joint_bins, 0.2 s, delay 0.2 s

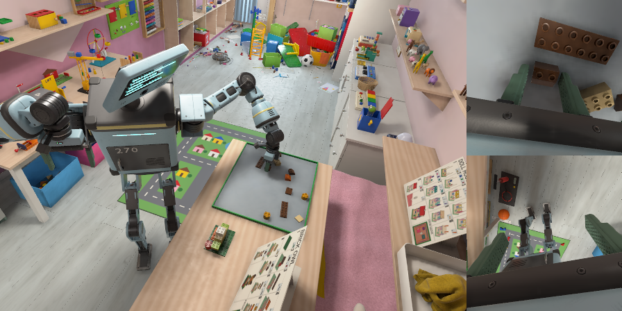R joints 141 35 -78 97 -59 114 -108, 400 -164 425, 0 0 -100, 0 -100 0, 110. L joints 83 131 -105 109 97 -51 -152, 67 657 20, -1 -1 -100, -82 57 0, 44. Torso joints 459. Base. Camera 1150 167 1081, -73 19 -65, 19 98 8

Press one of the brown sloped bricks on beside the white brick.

128 128 128 128 128 128 128 255 128 128 128 128 128 128 128 8 128 128 128 128
